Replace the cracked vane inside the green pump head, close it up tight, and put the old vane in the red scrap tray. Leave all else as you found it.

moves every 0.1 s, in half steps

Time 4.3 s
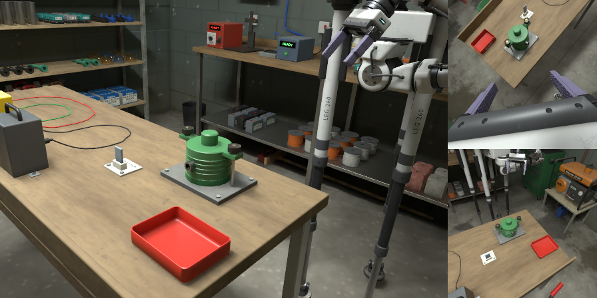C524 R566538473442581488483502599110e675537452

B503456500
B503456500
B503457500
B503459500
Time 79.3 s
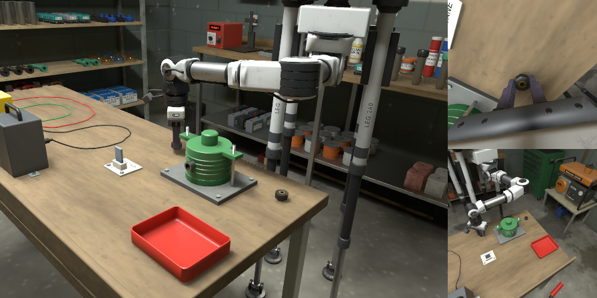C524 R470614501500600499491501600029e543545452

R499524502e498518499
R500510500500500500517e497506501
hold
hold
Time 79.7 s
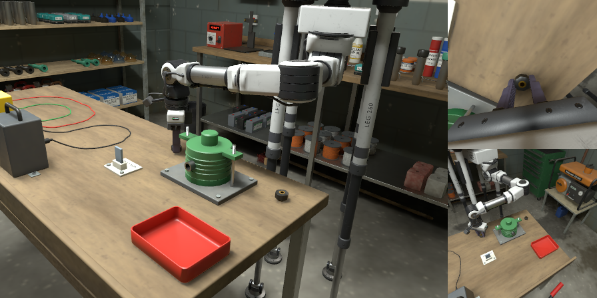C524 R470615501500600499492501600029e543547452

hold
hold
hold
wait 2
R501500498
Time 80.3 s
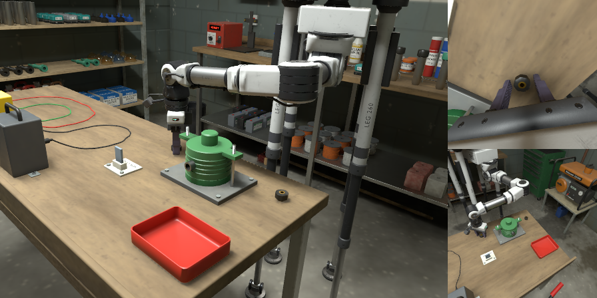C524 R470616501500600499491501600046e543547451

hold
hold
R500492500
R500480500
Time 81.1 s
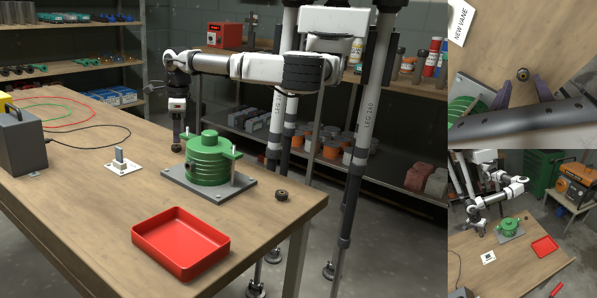C524 R470604501497600497487502599046e545540451

R505402485488478517500
R510408476489476519509
R520424459489474521500
R532442442488474523503
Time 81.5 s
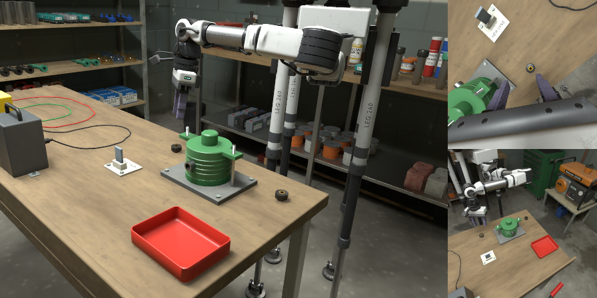C524 R472585496485598487471508595055e554528451

R544460423490474524500
R551472413491476525504
R554476406491476525500
R554478406491476526500e622514490
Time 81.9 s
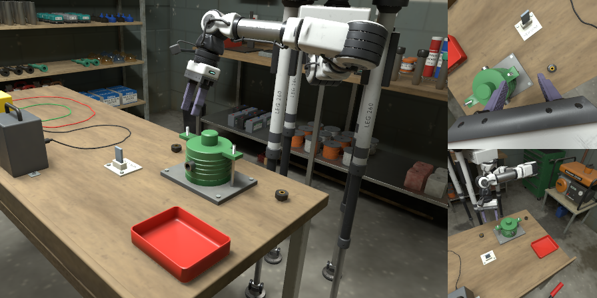C524 R482578479471593477453507588062e576525447

R555478410493476525500e619522497
R551480418494478524504e612524503
R541488431496482520500
R529498449495488515500
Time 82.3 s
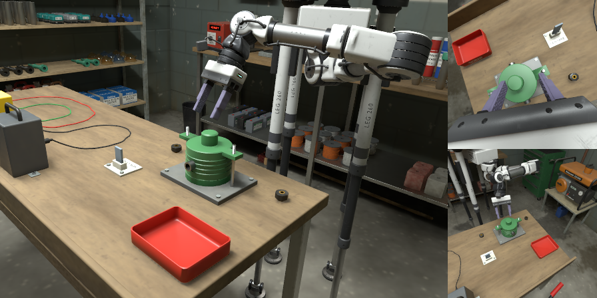C524 R493574462460586468439502579066e599530448

R517508470498492510500
R508514486
R502514495
R500510500
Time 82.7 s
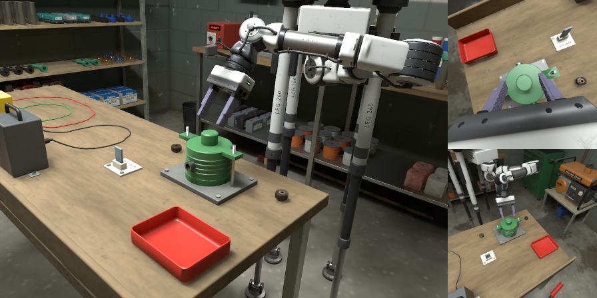C524 R495576458458584466436500577066e604533448

R499506502
hold
hold
hold
R500504500
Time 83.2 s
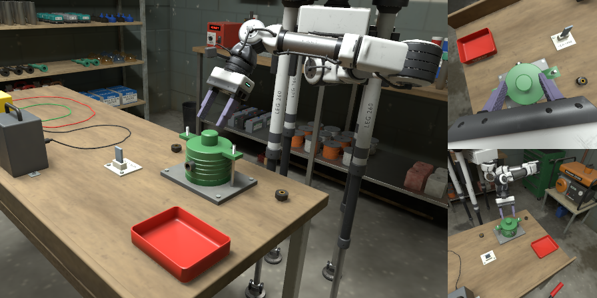C524 R495577458458584466437500577066e604533448

R500512500
R499522502
R501528503
R501532503
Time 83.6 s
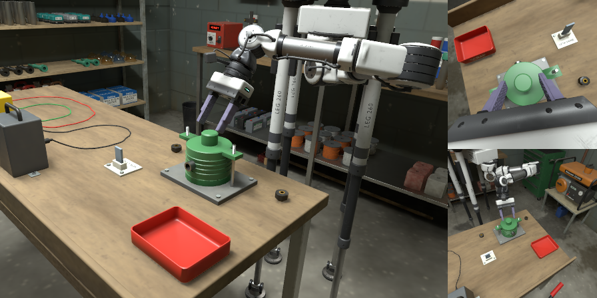C524 R495581459458584466437500577066e604535448

R502532501
R500528500
R500522500
R500514500
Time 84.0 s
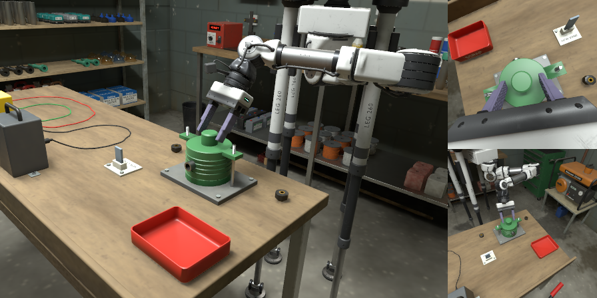C524 R495587459458584466437500577066e604538447

R500508500
R500504500
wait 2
R500500500500500500460
hold
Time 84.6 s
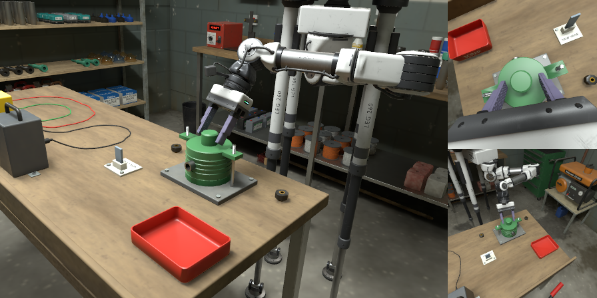C524 R495588459458584466437500577066e604539447

hold
hold
hold
hold
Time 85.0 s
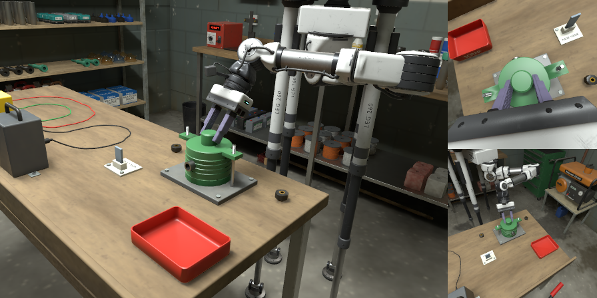C524 R495588459458584466437500577041e604538447

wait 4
R500492500
R500480500
R500460500
R500440500
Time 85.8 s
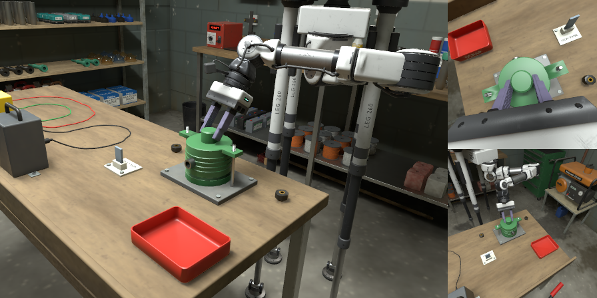C524 R495585459458584466437500577041e604537447

R502420501
R502412501
R500414500
R495422498
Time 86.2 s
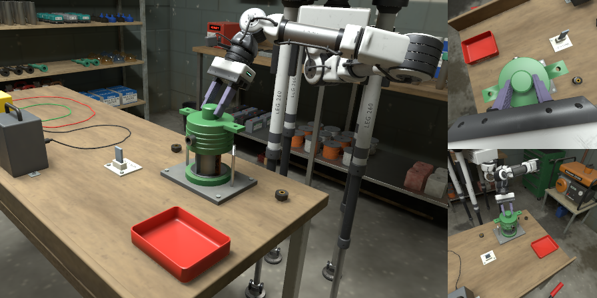C524 R495569459458584466436500577041e604530449

R481438489
R463458480
R439484465
R422506455
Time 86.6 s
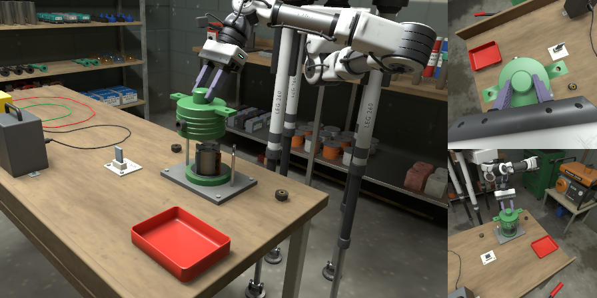C524 R488561454458584466436500577041e597525449

R410520447
R406528446
R409538449
R416550452
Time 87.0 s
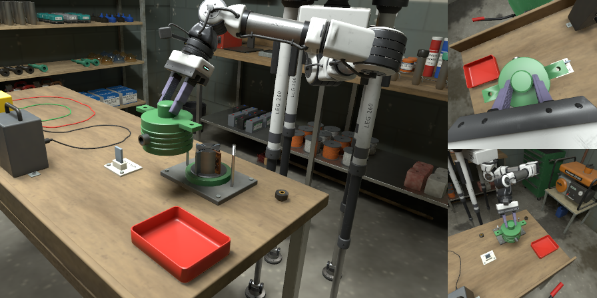C524 R469567443458584465436500577041e581529446

R425564456
R432574461
R442578468
R454574475502500501500
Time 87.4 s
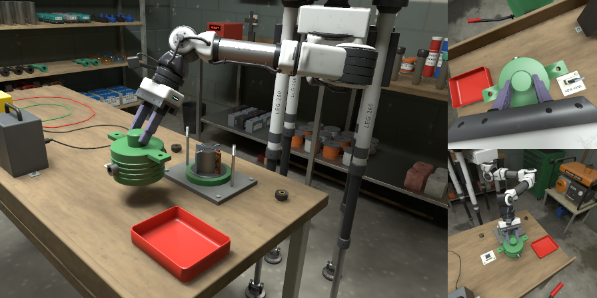C524 R455582434458584465437501577041e569537445

R472564484
R486550492
R495534498
R499520502
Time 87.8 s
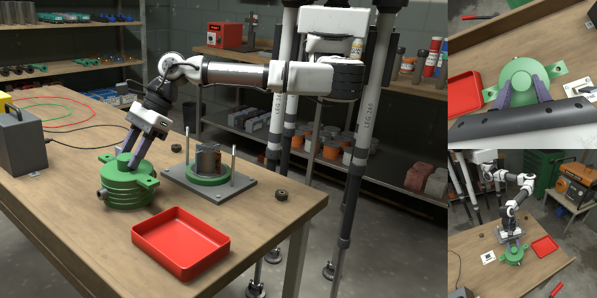C524 R450595431458584466437500577041e565543445

R502508501
R504504502
hold
hold
R500496500500500500500
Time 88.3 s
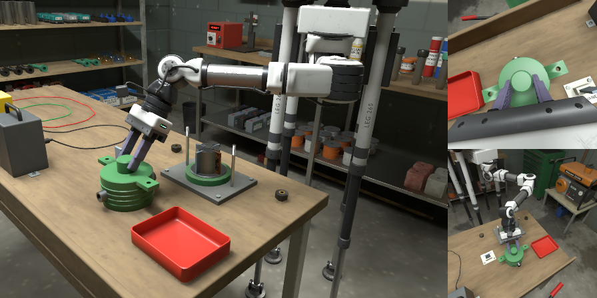C524 R450595431458584465437500577041e564544445

hold
hold
R502496501
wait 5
R500498500500500500519
hold
hold
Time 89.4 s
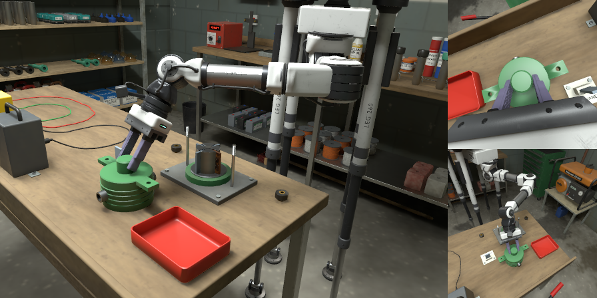C524 R450595431458584465437500578041e564544445

hold
hold
hold
R502502501
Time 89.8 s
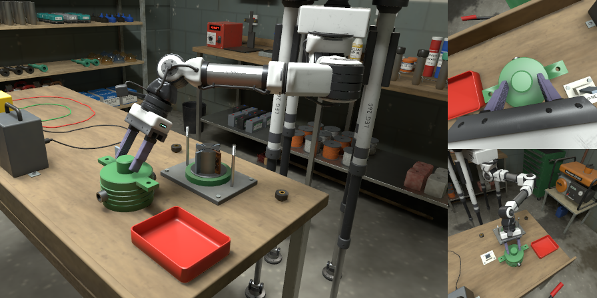C524 R450595431458584465437500578060e564544445

R504498502
R507484503502498501500
R511466505504494502500
R520454509510486502495
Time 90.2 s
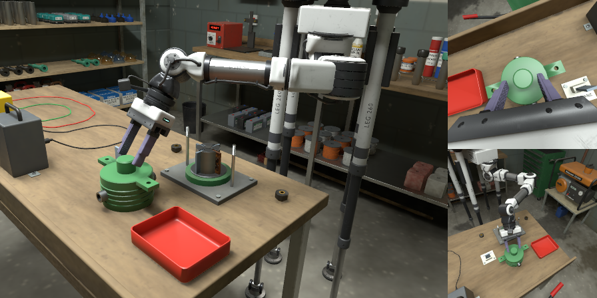C524 R452590432458584466435499576060e566542445

R537452516521472503500
R558458521532452501489
R578468526541434501500
R589480530546422499484
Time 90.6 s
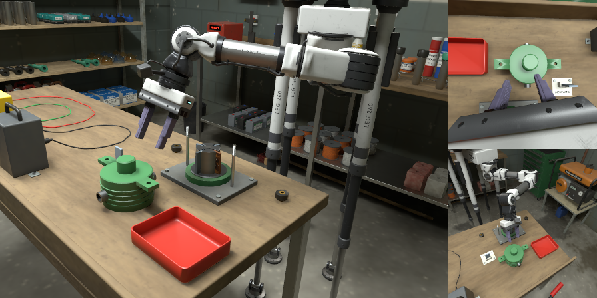C524 R465582437468591473412482544043e571538445

R597488534547414497500
R600492535544410493493
R602492536542408490500
R600492535536408487493
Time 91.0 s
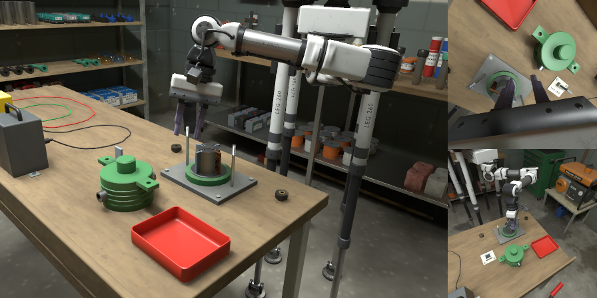C524 R485580445484598487404482477029e581536444

R597492534531410483500
R585496531525420483497
R567504523518434484500
R546512516511456490500
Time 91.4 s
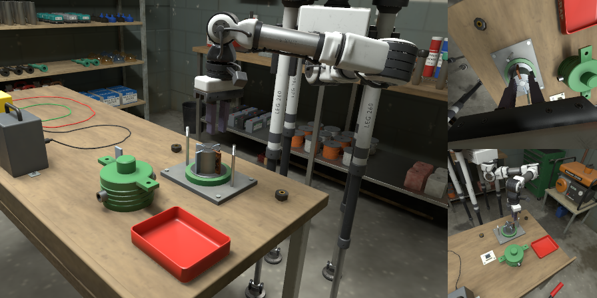C524 R501580450498600498429497430025e590533446

R525516509505476493500
R509516504503490497500
R502514501
R500510500
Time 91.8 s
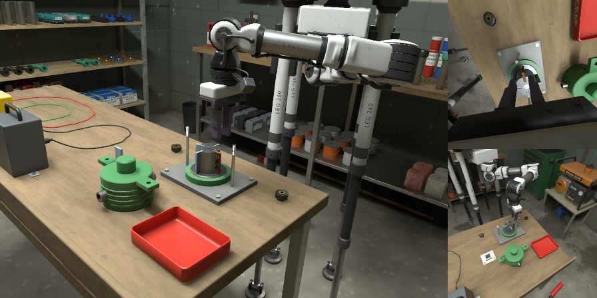C524 R503583451500600500434500425025e592533446

hold
R500500500
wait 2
R501506498
R501516498500500500496
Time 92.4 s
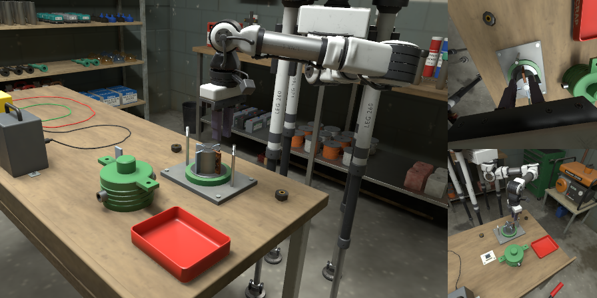C524 R503584451500600500434500425025e592534446

R499528497
R498536499500500500495
R498544499
R499544497e498530495
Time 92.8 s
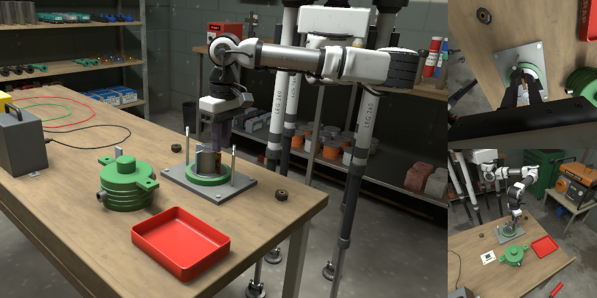C524 R503592450500600500434500425020e592537445

R498538499e500526496
R500530500
R500518500
R500512500
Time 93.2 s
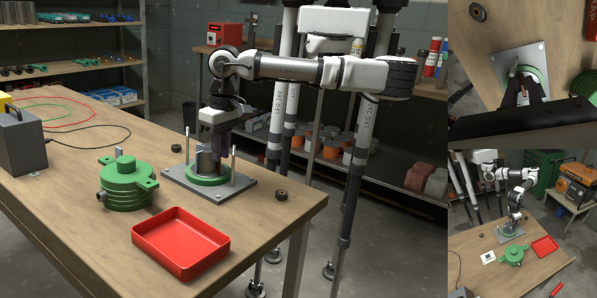C524 R503597450500600500434500425020e592541444

R500506500
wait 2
R500500500500500500480
R500500500
hold
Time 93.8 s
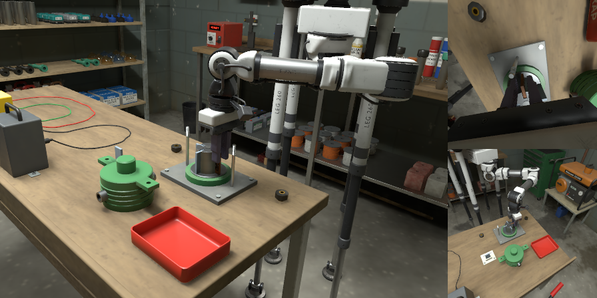C524 R503598450500600500434500425020e592541444

hold
hold
hold
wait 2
R500492500
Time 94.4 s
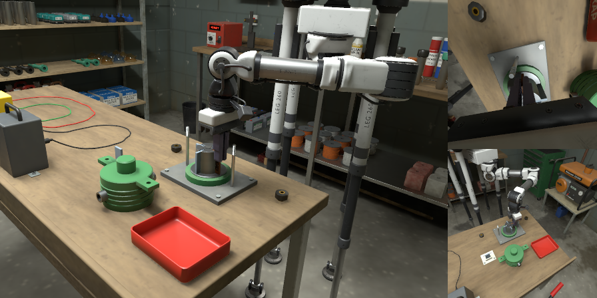C524 R503598451500600500434500425005e592541444

R500484500
R500470500
R500458500
R500444500
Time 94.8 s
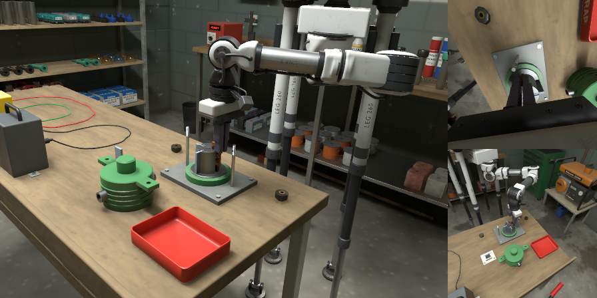C524 R503591450500600500434500425005e592538445

R500438500
R500434500
R501436498
R497442486497500501500
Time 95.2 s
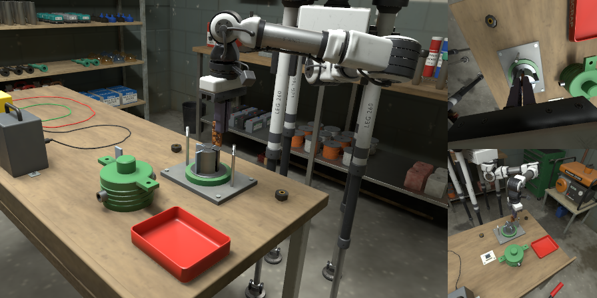C524 R503578450500600500434500425005e592532446

R492450468494500504500
R487462444488498508500e497490503
R481474424484496512500
R476484404480496515500
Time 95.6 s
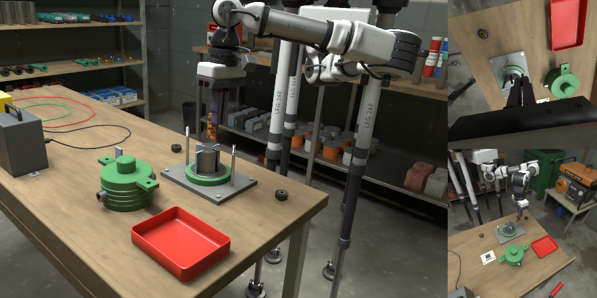C524 R500570438494599491435489425005e591529447

R472490394478496516500
R472496389477496518500
R471504391475494517500
R473520397477494518500
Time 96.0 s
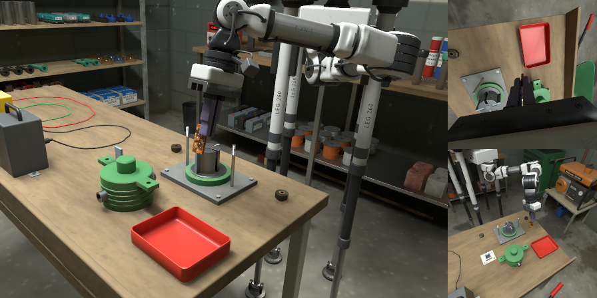C524 R495570415484595474440470426005e591530447

R474534404476496520500
R478552412476496520500
R479566419476496520500
R480574426477496518500
